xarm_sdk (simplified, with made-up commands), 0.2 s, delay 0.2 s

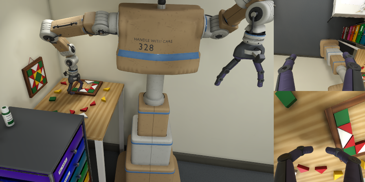R -149 -517 53, 0 0 -100, -86 51 0, 30, tips 0 -23 130, 0 23 131. L 410 256 480, 0 0 -100, 0 -100 0, 126, tips 0 75 146, 0 -74 147. Base. Camera 1068 -95 840, -85 -1 -53, -2 100 3
right.set_servo_cartesian([-148.8, -517.4, 53.4, 179.9, 0.0, -120.5])
right.set_gripper_position(201)
right.move_thumb(0.0, -23.3, 130.3)
right.move_index(0.0, 23.1, 130.9)
left.set_servo_cartesian([409.7, 256.5, 479.8, -179.9, 0.1, 0.0])
left.set_gripper_position(850)
left.move_thumb(0.0, 74.6, 146.0)
left.move_index(0.0, -74.0, 146.6)
base.move(0.0, 0.0, 0.0)

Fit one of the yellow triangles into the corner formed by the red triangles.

right.set_servo_cartesian([-44.6, -575.4, 53.2, 179.9, 0.0, -96.1])
right.move_thumb(0.0, -23.2, 130.3)
right.move_index(0.0, 22.9, 131.0)
left.set_servo_cartesian([409.4, 257.2, 479.9, -179.9, 0.2, 0.0])
